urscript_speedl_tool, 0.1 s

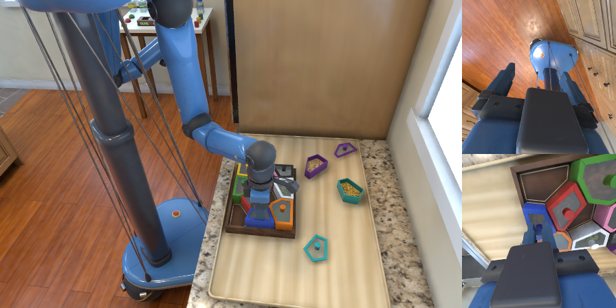R 43 798 628, 0 100 0, 12 0 99, 16. L -263 795 1390, 0 100 0, 61 0 -79, 94. Base. Camera 882, -4 67 74, 100 5 0

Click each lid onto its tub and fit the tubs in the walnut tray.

speedl(in_tool([0.000, 0.002, 0.022, 0.00, 0.00, 0.00]), a=5) # right
rq_move(171) # right
speedl(in_tool([0.000, 0.000, 0.000, 0.00, 0.00, 0.00]), a=5) # left
rq_move(0) # left
set_base([0.000, 0.000, 0.00])
